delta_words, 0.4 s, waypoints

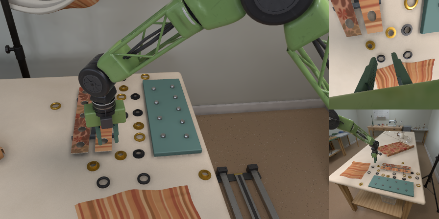R -148 668 670, 1 100 0, 97 0 25, 38. Base. Camera 784, 2 62 78, 100 -4 0

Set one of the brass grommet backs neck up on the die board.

R left 64 down 42 away 10 cw 7 tipleft 1 B500500500
